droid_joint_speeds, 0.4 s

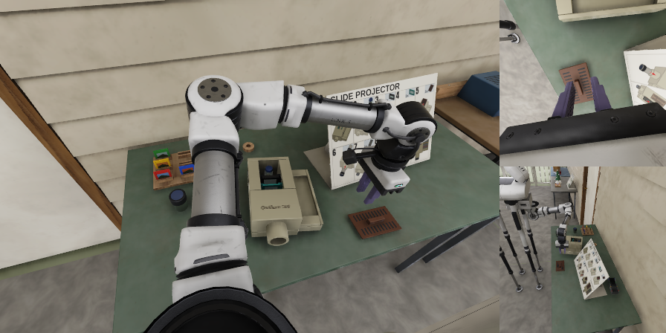R joints 6 103 94 107 -102 -83 -15, 487 -416 129, 0 0 -100, 99 -12 0, 28. Torso joints 630. Base. Camera 245 -24 620, 64 -20 -74, -30 -95 0

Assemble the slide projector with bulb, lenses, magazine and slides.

[0.42, -0.20, 0.25, -0.25, 0.22, 0.16, -0.26, 0.75, 0.000, 0.000, 0.000, 0.000]
